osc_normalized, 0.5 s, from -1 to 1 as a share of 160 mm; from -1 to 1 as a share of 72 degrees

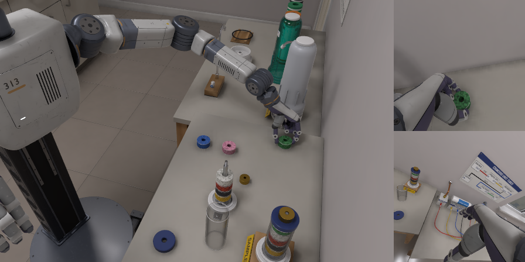R 472 -257 416, 0 0 -100, 100 0 0, 96, tips 15 -12 123, 21 106 124, 4 106 125, -13 107 122, -28 104 102. L 638 515 21, 22 -34 -91, -84 -54 0, 25, tips 15 -19 124, 16 -73 125, 7 -44 71, -10 -40 63, -21 -39 57. Base. Camera 843 -304 800, -42 60 -68, 81 58 1

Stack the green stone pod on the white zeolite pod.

[0.000, 0.000, 0.000, 0.000, 0.000, 0.000, -1.00, 0.000, 0.000, 0.000, 0.000, 0.000, 0.000, 0.000, 0.000, 0.000, 0.000, 0.000, 0.000, 0.000, 0.000, 0.000, -0.009, -0.049, 0.166, 0.000, 0.001, -0.011, 0.79, 0.001, -0.010, -0.001, -0.004, 0.007, 0.001, 0.000, -0.001, -0.027, 0.001, -0.002, -0.026, -0.002, -0.001, -0.013, 0.000, 0.000, 0.000]
